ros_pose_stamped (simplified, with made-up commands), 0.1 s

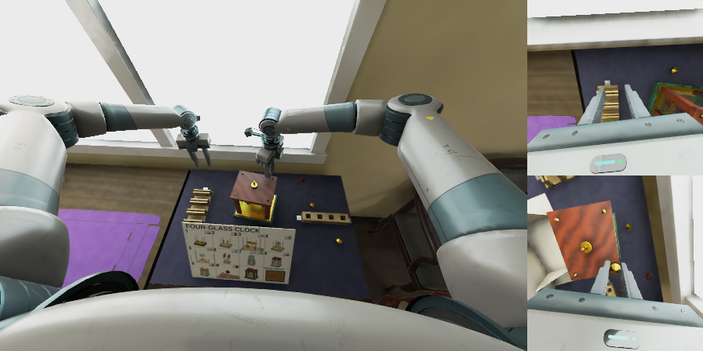R 583 11 1028, 0 0 -100, 90 -43 0, 24. L 657 332 977, 0 0 -100, 11 -99 0, 46. Base. Camera 131 7 1635, 58 4 -81, 7 -100 0
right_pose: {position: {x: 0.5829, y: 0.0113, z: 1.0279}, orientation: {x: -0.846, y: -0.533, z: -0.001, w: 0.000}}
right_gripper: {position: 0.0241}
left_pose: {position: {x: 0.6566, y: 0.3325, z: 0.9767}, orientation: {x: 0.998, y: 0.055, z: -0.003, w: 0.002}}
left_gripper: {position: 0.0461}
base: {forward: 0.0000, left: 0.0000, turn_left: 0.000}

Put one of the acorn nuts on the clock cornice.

right_pose: {position: {x: 0.5827, y: 0.0113, z: 1.0205}, orientation: {x: -0.846, y: -0.534, z: -0.002, w: 0.001}}
right_gripper: {position: 0.0007}
left_pose: {position: {x: 0.6566, y: 0.3320, z: 0.9769}, orientation: {x: 0.998, y: 0.055, z: -0.002, w: 0.002}}
base: {forward: 0.0001, left: 0.0001, turn_left: 0.000}
